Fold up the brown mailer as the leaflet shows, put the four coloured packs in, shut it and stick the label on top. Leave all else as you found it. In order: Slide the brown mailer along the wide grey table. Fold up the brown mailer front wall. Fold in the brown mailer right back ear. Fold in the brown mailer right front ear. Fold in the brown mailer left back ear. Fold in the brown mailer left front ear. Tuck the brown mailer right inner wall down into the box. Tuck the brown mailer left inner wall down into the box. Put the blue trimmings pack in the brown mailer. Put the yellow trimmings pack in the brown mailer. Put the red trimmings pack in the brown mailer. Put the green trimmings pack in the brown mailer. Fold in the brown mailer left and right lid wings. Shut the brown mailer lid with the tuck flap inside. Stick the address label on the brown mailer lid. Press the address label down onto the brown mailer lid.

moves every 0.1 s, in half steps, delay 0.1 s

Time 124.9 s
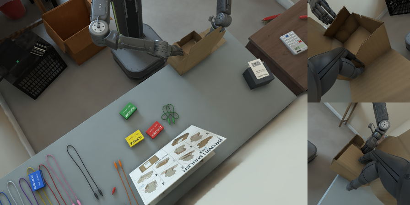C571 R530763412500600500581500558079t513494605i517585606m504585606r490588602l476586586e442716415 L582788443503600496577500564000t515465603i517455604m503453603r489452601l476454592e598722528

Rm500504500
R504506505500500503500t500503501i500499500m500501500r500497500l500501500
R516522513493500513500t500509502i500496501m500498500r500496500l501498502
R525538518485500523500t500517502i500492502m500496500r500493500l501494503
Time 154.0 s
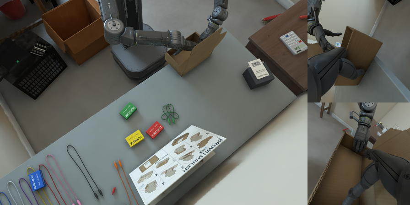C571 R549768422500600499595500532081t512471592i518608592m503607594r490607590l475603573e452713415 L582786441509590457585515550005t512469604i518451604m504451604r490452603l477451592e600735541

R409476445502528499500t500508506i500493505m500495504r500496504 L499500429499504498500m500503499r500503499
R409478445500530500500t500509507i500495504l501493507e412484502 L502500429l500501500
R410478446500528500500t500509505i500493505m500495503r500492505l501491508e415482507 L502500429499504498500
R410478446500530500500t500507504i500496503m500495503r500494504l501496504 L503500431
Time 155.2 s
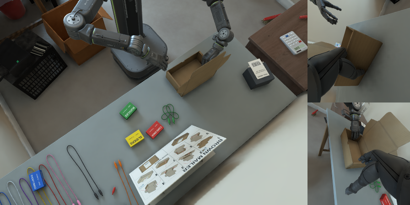C571 R508757395502600499599498485081t512491604i518585605m503586605r490589602l476586587e413710420 L584786409506590457589515544005t513469604i518451605m504451604r489452603l476451592e582737505

R464496488500514500500t500502500 L501494502t500501500m500499500r500499500
R464498488500514500500l500499501 Lt500501500i500499500m500498500r500498500l500498500
R463498486500514500500 L500490503t500499499i499500500m500499499r499500500l500499500e502490499
R463498486500514500500 L497484503t500500499i499499500m500499500r500499500l500499500
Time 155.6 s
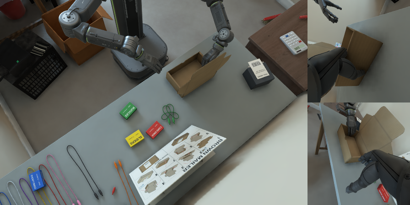C571 R501757392502600499597497477080t513493604i518585605m503586605r490585602l476586587e408710423 L584785408507590457589514544009t513471604i518450604m503450605r489451603l477450592e581737505

R463496486500514500500 L497478503t500506500i500495500m500495500r500494500l500494500
R464496488500514500500 L497472503t500514500i500487500m500488501r501491499l499487500
R464496488497514500500 L497464503t500508501i500493501m500494501l500491500
R466498486497514500500 L500452503t500508500i500491500m500492500r500491500l501491499
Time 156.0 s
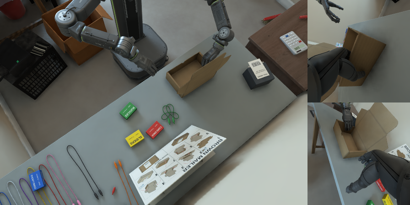C571 R494756389503600499595497468080t513493604i518585605m503586605r490585602l476584588e402711426 L584782408507590457589514544025t513480604i517441605m503442605r490444602l476441592e583734505

R463498486500514500500 L499434508500498500500t500503500i500496500m500496500
R463496486500512500500 L497418515501494502500t500508500i500491500m500491500r500490500l500492500
R463496486500514500500 L492418522504484505500t500503500i500496500m500496500r500496500l500497500
R464496488499514498500 L484438528508472509500t500507500i500493500m500492500r500493500l500493500e539460538
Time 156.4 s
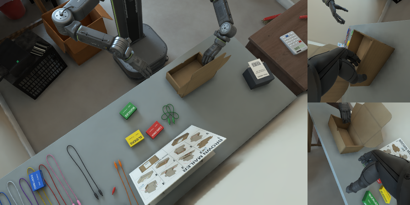C571 R488756386503600499592497460080t513493604i518585605m503586605r490585602l476584588e398712429 L583771409508590457588514546040t512486604i517433605m503435605r490434602l477432592e588728509

R464496488499514498500 L479460532510464512500t500504500i500497500m500496500r500497500l500497500e537462542
R465496485500514500500 L474476534511458514500t500509500i500492500m500492500r500492500l500492499e534462545
R465496485498514501500 L472482535513456516500t500504500i500496500m500497500r500496500l500497500e528460541
R463498486498514501500 L470482537513456516500t500508500i500492500m500493500r500492500l500496499e523456535
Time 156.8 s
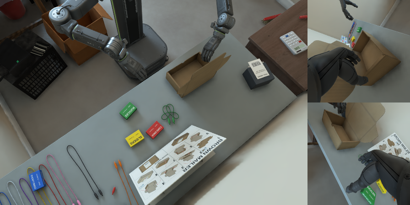C571 R482756383503600498588496453080t513493604i518585605m503586605r490585602l476584588e395712431 L580764414510593464575516564054t512493604i517426605m503427605r490428603l477425591e594721517

R463496486499514498500e490502510 L472482538513456516500t500503500i500497500m500497500r500497500l500498499e518450532
R463496486499514498500e484506513 L470482539513456516500t500507500i500493500m500493500r500493500l500494498e513446526
R463496486500514500500 L472482538513456516500t500504500i500497500m500496500r500496500l500497499e508442519
R464496488500514500500 L470482537513456516500t500505500i500496500m500495500r500495500l500496499e505448519
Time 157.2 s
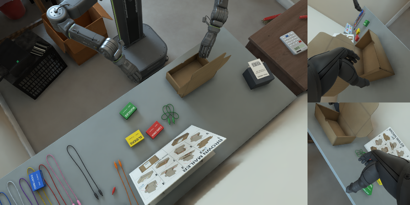C571 R476755380504600498584496446080t513493604i518585605m503586605r490585602l476584588e391713434 L575761420510596474554517582066t512499605i518420605m503421605r489421603l477420590e596712523

R464496488500512500500 L472482535513456516500t500504500i500497500m500496500r500496499l500497499e501450514
R463496486499514498500 L470482537515456516500i500498500
R465496485497514500500 L473482537515456516500t501503500i500499500m500498500r500497500l500497499
R465496485498514501500 L473482537514456514500
